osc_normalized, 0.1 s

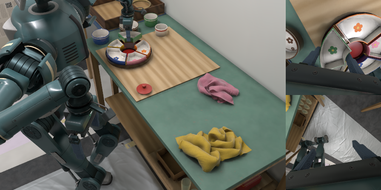R 304 -372 328, 0 0 -100, 0 -100 0, 110. L 161 545 87, 0 0 -100, 16 -99 0, 75. Base. Camera 598 -861 994, -19 71 -68, 97 23 -3

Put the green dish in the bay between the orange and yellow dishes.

[0.000, 0.000, 0.000, 0.000, 0.000, 0.000, -1.00, -0.001, 0.001, -0.037, 0.000, 0.000, 0.000, -0.12, 0.000, 0.000, 0.000]
